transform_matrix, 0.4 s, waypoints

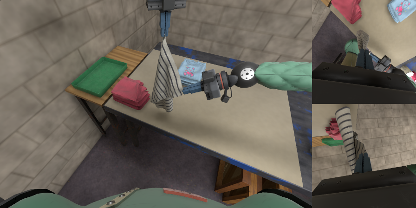R 524 -125 1117, 10 88 -47, -99 11 -1, 1. L 621 -32 1305, 0 0 -100, 16 -99 0, 2. Base. Head 0 52. Camera 139 -4 1521, 62 0 -79, 0 -100 0
right matrix: -0.048 -0.994 0.102 0.524 -0.469 0.112 0.876 -0.125 -0.882 -0.006 -0.471 1.117; gripper: 0.001
left matrix: 0.987 0.161 -0.002 0.621 0.161 -0.987 -0.001 -0.032 -0.002 0.000 -1.000 1.305; gripper: 0.002
base: 0.000 0.000 0.000
head: -0.001 0.899

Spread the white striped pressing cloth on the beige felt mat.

right matrix: -0.015 -0.999 0.036 0.526 -0.551 0.038 0.834 -0.144 -0.834 -0.007 -0.551 1.126; gripper: 0.000
left matrix: 0.907 0.421 -0.004 0.617 0.422 -0.907 0.001 -0.025 -0.003 -0.002 -1.000 1.302; gripper: 0.000
